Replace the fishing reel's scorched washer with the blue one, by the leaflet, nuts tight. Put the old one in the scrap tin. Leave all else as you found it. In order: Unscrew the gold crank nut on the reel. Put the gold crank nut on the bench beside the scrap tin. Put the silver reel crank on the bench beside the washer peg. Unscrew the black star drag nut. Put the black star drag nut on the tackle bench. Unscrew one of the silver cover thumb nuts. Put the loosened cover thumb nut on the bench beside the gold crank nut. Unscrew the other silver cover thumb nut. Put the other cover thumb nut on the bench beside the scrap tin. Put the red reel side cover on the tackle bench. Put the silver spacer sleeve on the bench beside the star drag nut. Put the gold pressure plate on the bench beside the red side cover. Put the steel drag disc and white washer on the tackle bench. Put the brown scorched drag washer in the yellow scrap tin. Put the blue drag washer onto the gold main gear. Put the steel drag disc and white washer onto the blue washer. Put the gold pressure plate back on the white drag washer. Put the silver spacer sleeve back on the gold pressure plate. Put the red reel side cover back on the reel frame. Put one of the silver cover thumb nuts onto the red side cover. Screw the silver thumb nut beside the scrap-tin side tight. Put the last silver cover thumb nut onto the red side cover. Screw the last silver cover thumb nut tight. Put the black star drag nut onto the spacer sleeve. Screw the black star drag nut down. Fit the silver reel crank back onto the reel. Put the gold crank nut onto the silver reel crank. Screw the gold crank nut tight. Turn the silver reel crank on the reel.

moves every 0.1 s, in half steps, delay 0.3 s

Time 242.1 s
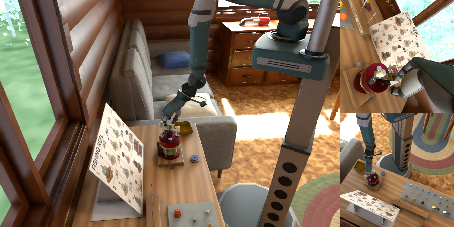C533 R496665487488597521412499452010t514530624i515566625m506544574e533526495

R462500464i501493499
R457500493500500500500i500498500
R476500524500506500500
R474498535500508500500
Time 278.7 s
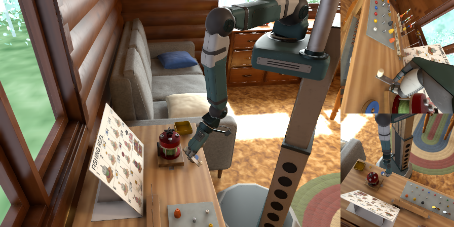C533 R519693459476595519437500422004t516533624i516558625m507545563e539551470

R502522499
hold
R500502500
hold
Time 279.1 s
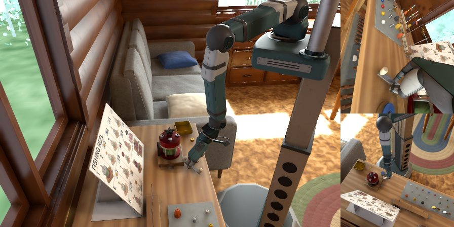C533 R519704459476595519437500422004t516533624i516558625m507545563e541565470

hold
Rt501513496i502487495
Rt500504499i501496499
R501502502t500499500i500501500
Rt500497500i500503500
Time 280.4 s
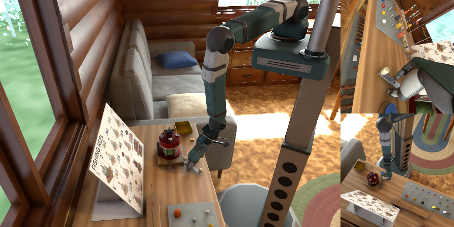C533 R519705459476595519437500423017t515525624i515569625m507543568e541566470

hold
R500496500t500493500i500507500
R500476500t500490500i500510500
R500452500i500508500
R500424500
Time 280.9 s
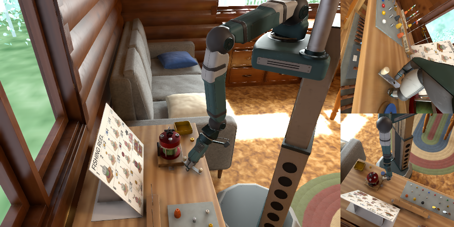C533 R519705459476595519437500423017t515524624i515570625m506543573e541566470

R500406500
R498394501
R497394505499504498500
R490398516498510497500
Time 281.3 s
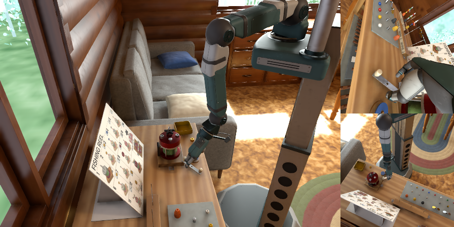C533 R519696459476595519437500422031t515515624i515579625m506543574e540557470

R483406526495518494500
R475426540492526493500
R469448547489532493500
R465468553488534491500
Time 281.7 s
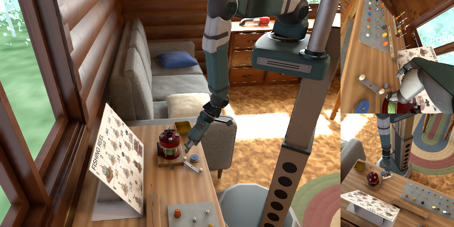C533 R518674460477596519435499424032t515514624i515579625m506543574e540535471

R465482553488534491500
R463490554488534491500
R462494552488534491500
R462494552487534493500
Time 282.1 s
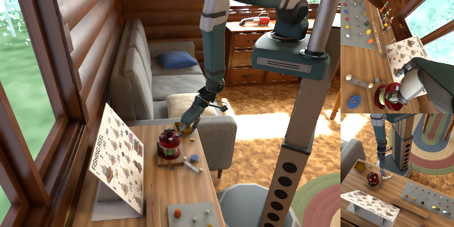C533 R513662468486598515420498440032t515514624i515579625m506543574e539523480

R463496554488534494500
R463496554488534494500
R465496550489532496500
R474504538490522497500
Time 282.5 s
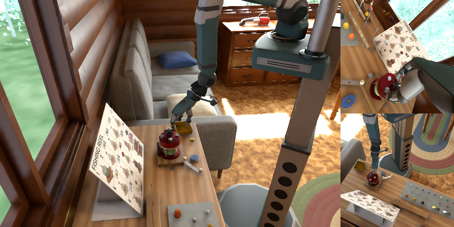C533 R506661478495600509408499461032t515514624i515579625m506543574e537520489

R484512525496514498500
hold
R497502505500502500500
hold
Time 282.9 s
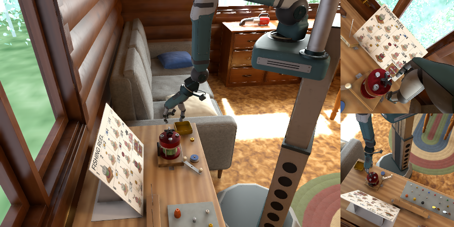C533 R500660487499600501402500481032t515514624i515579625m506543574e535520497

R500500500
hold
hold
hold
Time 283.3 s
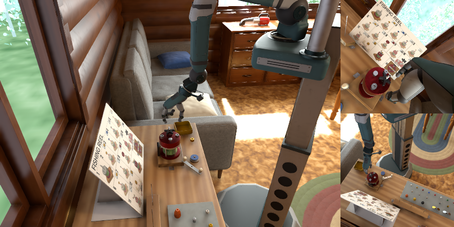C533 R498662489500600500401500485032t515514624i515579625m506543574e534522498

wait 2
R500520500
R501542502
R501548502
R500540500
R500522500
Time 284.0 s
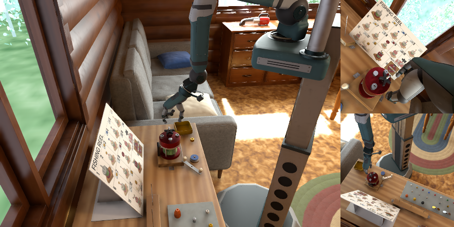C533 R498663489500600500401500485032t515514624i515579625m506543574e534523498

R500508500
hold
hold
R494500492500498500500
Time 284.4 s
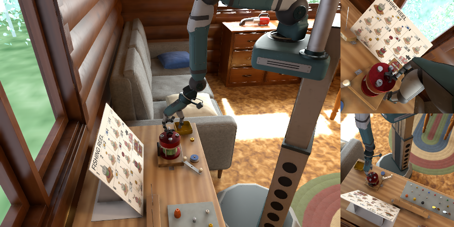C533 R498672489500600500401500485032t515514624i515579625m506543574e532531498

R490500485
R493500478500496500500
R497500474500494500500
R501500469500492500500i502503500
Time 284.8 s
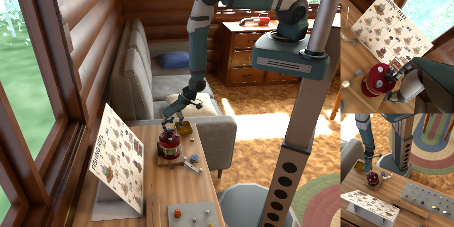C533 R497672488500600500401500484031t515514624i515578625m506543574e532531497

R507500467
R515498470500494500500i503502500
R522498483500494500500i502501501
R529500492
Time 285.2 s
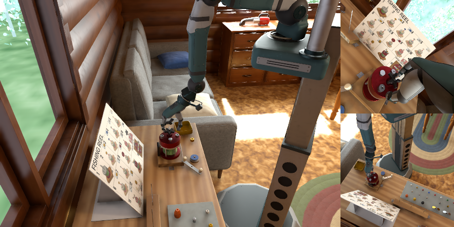C533 R497672485500600500402500482032t515514624i514578625m506543574e532531495

R536500497
R536500507i500496500
R530500519500502500500i500494500
R517500532500506500500i499493499
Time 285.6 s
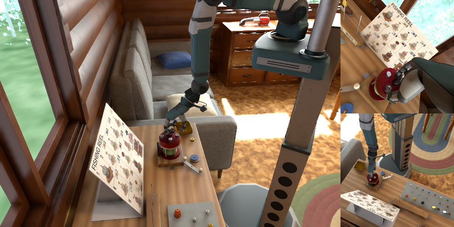C533 R502671481500600500402500478034t515514624i516584626m506543574e533531492

R505500539500510500500
R490500539500510500500i498496499
R476500531500508500500i498499500
R466500519500506500500i498502500
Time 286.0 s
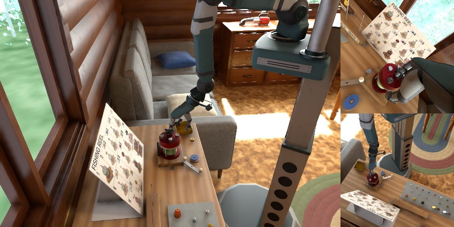C533 R507671485500600500402500480032t515514624i517578625m506543574e533531493

R463500508
R462500494500500500500i499505501
R468500482500496500500i499506501
R481500472500494500500i500506501
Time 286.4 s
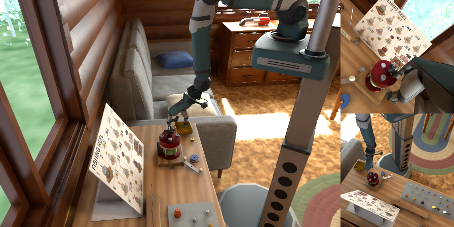C533 R502671489500600500401500485029t515514624i515574625m506543574e532531498

R494498467500492500500
R508498468500492500500
R518498471500492500500
R530500479500494500500
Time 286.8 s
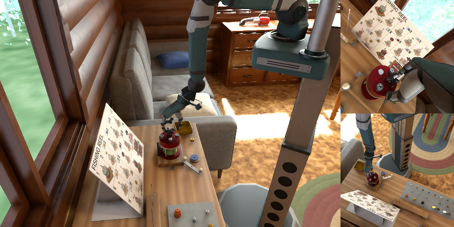C533 R497671486500600500402500482032t515514624i514580626m506543574e532531496

R538500490500496500500i501499499
R538500503
R534500517500502500500i501496499
R523500530500506500500i501494500
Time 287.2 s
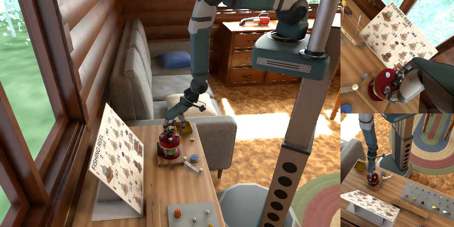C533 R501671481500600500403500478034t515514624i514584626m506543574e533530492

R514500537499510498500i499490500
R499500544499510498500i498488500
R482500545500512500500i497492499
R468500530i497497500
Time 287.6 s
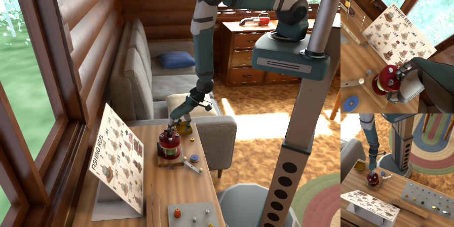C533 R506671483500600500402500479035t515514624i520586625m506543574e533530492

R463500514i497501500
R463500498i498504500
R466500489i498506500
R474500477500496500500i499507500
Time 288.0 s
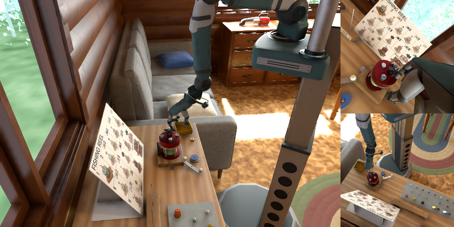C533 R503671490500600500401500485028t515514624i516572625m506543574e532530498

R485500468500492500500i500506501
R503498465500492500500i500505501
R515498468500492500500
R527500476500494500500i501502500
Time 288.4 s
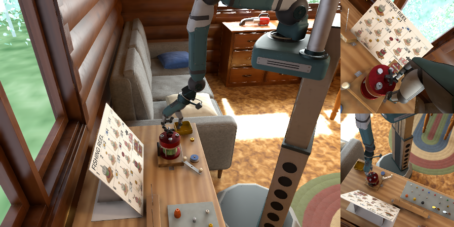C533 R497671486500600500401500483031t515514624i514577625m506543574e532531497

R535500486500494500500i502500500
R537500499500498500500i502498500
R536500510i502496500
R528500523500504500500i501494500
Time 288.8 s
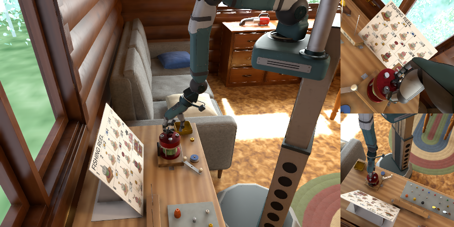C533 R500671481500600500402500478034t515514624i514584625m506543574e533530493

R519500534500508500500i499492500
R504500540499510498500i497491499
R488500540500510500500i498495499
R473500531500508500500i498498500
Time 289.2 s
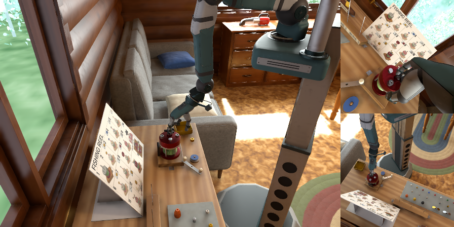C533 R506671483500600500402500478034t515514624i518584626m506543574e533530492

R465500520500506500500i498501500
R462500507i498503500
R462498494500500500500i499505500
R472500481500496500500i500506501
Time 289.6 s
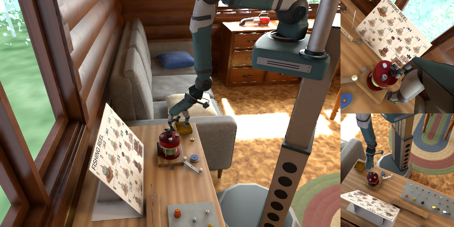C533 R504671489500600500401500484029t515514624i516574625m506543574e532530497

R481500472500494500500i500506501
R490500475500494500500
R499500483500496500500
R503500488i501499500
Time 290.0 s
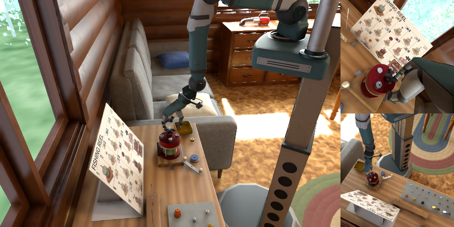C533 R497671487500600500401500483031t515514624i514578625m506543574e532530497

R504500489500498500500
R504500492500498500500
hold
hold
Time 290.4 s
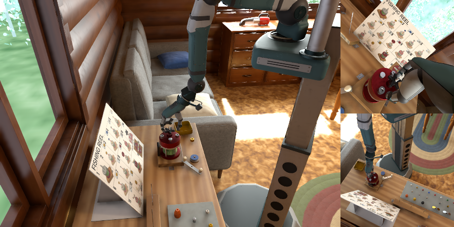C533 R497671484500600500402500481032t515514624i515580626m506543574e532530495

hold
R496500498t500510501i500495500
R492500499
R489500499t500504500i500494500
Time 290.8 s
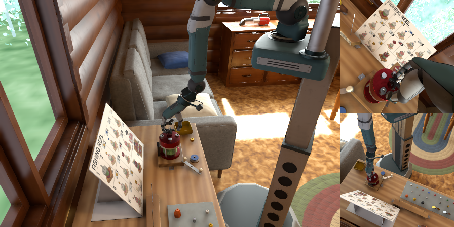C533 R497671483500600500402500480032t515514624i515579626m506543574e533530494

R490500500t500503500i500494500
R490500500t500508498i500492498
R492500499t502526493i503478494m500500498
Rt504539485i505468487m500500497
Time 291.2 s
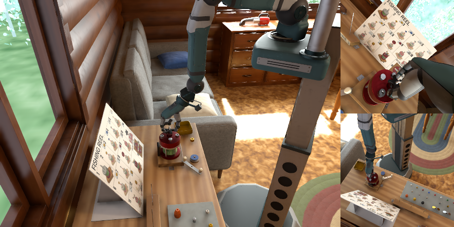C533 R495671482500600500402500480023t515520625i515574626m506543574e532531494

Rt502530489i503475490m500500497
Rt501521493i503484494m500500497
Rt500513497i502491498m500500497
Rt500511497i502493498m500500497
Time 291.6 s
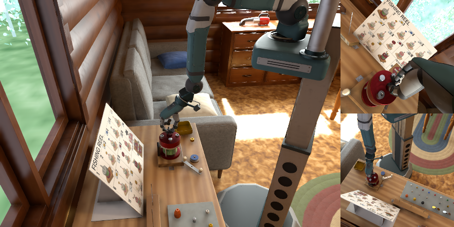C533 R494671482500600500402500480006t517531622i516561623m506543571e532531494

Rt500513496i501491497m500500497
Rt500517495i501487496m500500497
Rm500500497
hold
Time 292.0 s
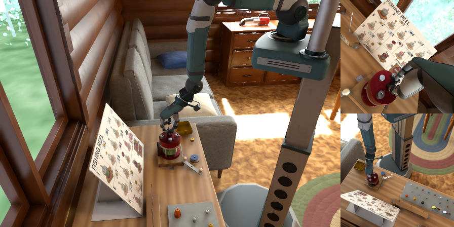C533 R494671482500600500402500480007t517531623i517562624m506543568e532531494

R497500502m500501498
hold
hold
R498498501
R498494501
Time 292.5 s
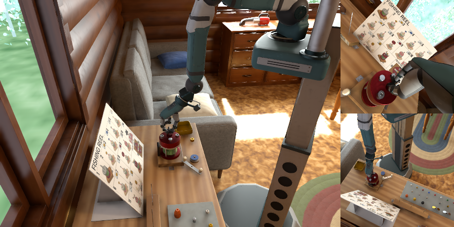C533 R494671482500600500402500480007t517531624i516561624m507544564e532531494

R497490502
R497484502
R498476501
R497468500
